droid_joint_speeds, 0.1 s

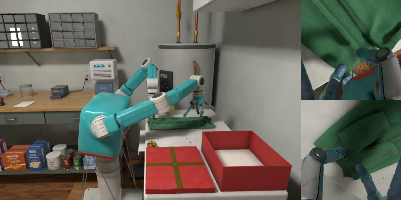R joints 121 22 -76 39 101 -96 -55, 615 -29 80, 14 7 -99, -17 98 4, 28, tips 0 -21 124, 96 0 109, 0 20 123, -96 0 108. L joints 145 40 -95 111 -46 71 8, 325 11 52, 0 -1 -100, 18 -98 1, 27, tips 0 20 123, 96 0 108, 0 -20 123, -96 0 108. Torso joints 215. Base. Camera 362 -1201 529, -4 96 -29, 100 4 -2

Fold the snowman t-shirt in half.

[0.01, 0.06, 0.02, 0.08, 0.02, -0.08, -0.06, 0.78, 0.000, 0.000, 0.000, 0.000, 0.000, 0.000, 0.000, 0.000, 0.000, 0.000, 0.000, 0.000, 0.03, 0.05, 0.00, 0.00, 0.03, 0.03, 0.07, 0.79, 0.000, 0.000, 0.000, 0.000, 0.000, 0.000, 0.000, 0.000, 0.000, 0.000, 0.000, 0.000, 0.000, 0.000, 0.000, 0.00]
